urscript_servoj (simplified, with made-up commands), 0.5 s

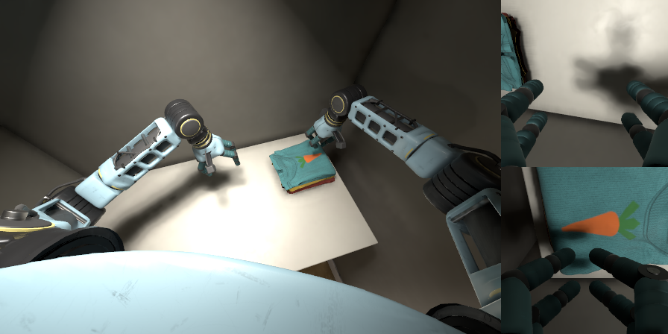R joints 66 23 -79 60 69 -71 -81, 598 -143 140, 13 8 -99, -47 88 1, 12, tips 19 -16 129, 19 12 129, -19 12 129, -19 -12 129. L joints 17 40 -30 119 50 -94 -20, 418 165 181, 12 -23 -97, -43 86 -26, 79, tips 19 48 132, 19 -47 132, -19 -47 132, -19 48 131. Torso joints 835. Base. Camera 120 13 718, 49 10 -87, 19 -98 0
right: servoj([1.1533, 0.4032, -1.3862, 1.0553, 1.2078, -1.2394, -1.4122])
right: rq_move(227)
right: set_thumb([0.019, -0.016, 0.129])
right: set_index([0.019, 0.012, 0.129])
right: set_middle([-0.019, 0.012, 0.129])
right: set_ring([-0.019, -0.012, 0.129])
left: servoj([0.2936, 0.6909, -0.5175, 2.0725, 0.8779, -1.6405, -0.3499])
left: rq_move(74)
left: set_thumb([0.019, 0.048, 0.132])
left: set_index([0.019, -0.047, 0.132])
left: set_middle([-0.019, -0.047, 0.132])
left: set_ring([-0.019, 0.048, 0.131])
set_torso([0.835])
set_base([0.000, 0.000, 0.0000])

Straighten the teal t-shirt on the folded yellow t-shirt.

right: servoj([1.1593, 0.3011, -1.3744, 0.8645, 1.2135, -1.1947, -1.5103])
right: rq_move(201)
right: set_thumb([0.019, -0.020, 0.131])
right: set_index([0.019, 0.020, 0.131])
right: set_middle([-0.019, 0.020, 0.131])
right: set_ring([-0.019, -0.020, 0.131])
left: servoj([0.2929, 0.6912, -0.5168, 2.0732, 0.8788, -1.6402, -0.3501])
left: set_index([0.019, -0.048, 0.132])
left: set_middle([-0.019, -0.048, 0.132])
set_base([0.000, 0.000, -0.0001])
